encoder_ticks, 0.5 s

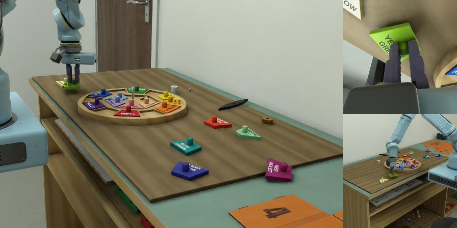R joints -42 44 11 108 -25 33 -3, 379 377 811, 0 0 -100, 85 -53 0, 11. Torso joints 495. Base. Camera 3 -894 1126, 48 82 -31, 87 -50 4
1568,2553,2169,3281,1767,2427,2017,11,495,0,0,2048

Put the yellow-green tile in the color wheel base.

1606,2496,2115,3271,1858,2491,2148,0,494,0,0,2048
